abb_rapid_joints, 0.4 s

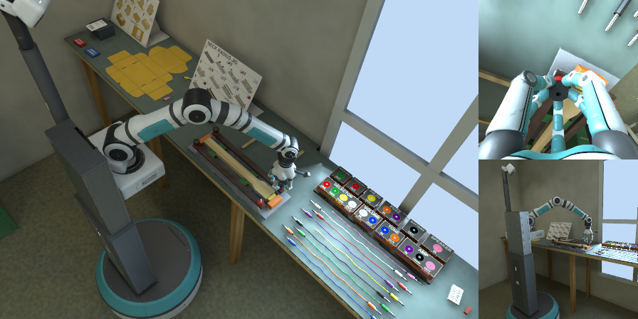R joints 42 51 76 0 53 166, 542 -428 86, 0 1 -100, -88 48 0, 28, tips 0 -22 146, 22 -7 146, 14 18 146, -13 18 146, -22 -7 147. Torso joints 754. Base. Camera -278 -961 1446, 45 43 -78, 73 -69 3
MoveAbsJ [41.8,51.0,76.4,0.4,52.6,166.5], vmax, fine, tool0;
g_MoveTo 28.3;
Set_thumb [0.0,-21.6,145.8];
Set_index [22.1,-6.7,145.7];
Set_middle [13.8,18.2,146.3];
Set_ring [-13.0,17.7,145.9];
Set_little [-21.6,-6.8,146.7];
Set_torso [754.5];
Set_base [0.0,0.0,0.0];

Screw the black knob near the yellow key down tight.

MoveAbsJ [41.8,50.7,76.7,0.3,52.4,145.3], vmax, fine, tool0;
g_MoveTo 31.4;
Set_thumb [0.0,-24.7,145.2];
Set_index [25.0,-8.1,145.3];
Set_middle [15.4,20.7,145.5];
Set_ring [-14.8,20.3,145.1];
Set_little [-24.6,-8.0,146.1];
Set_base [0.0,-0.2,0.0];
